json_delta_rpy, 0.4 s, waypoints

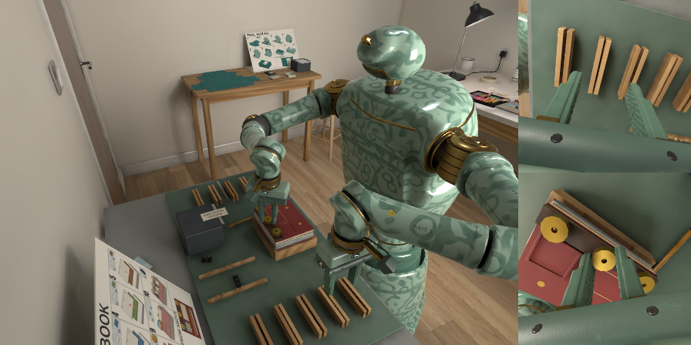R 503 -4 94, 0 0 -100, 75 -66 0, 24. L 471 289 131, 0 0 -100, 100 0 0, 50. Base. Camera 799 626 699, -33 -77 -54, -91 41 -2

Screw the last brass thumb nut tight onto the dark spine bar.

{"right": {"position": {"x": 1.6, "y": -0.9, "z": 0.2}, "rotation": {"roll": 0.5, "pitch": -0.5, "yaw": -55.3}, "grip": 0.00}, "left": {"position": {"x": 0.7, "y": -0.3, "z": -0.4}, "rotation": {"roll": 0.0, "pitch": 0.1, "yaw": 0.0}}, "base": {"forward": 0.1, "left": 0.0, "turn_left": 0.0}}
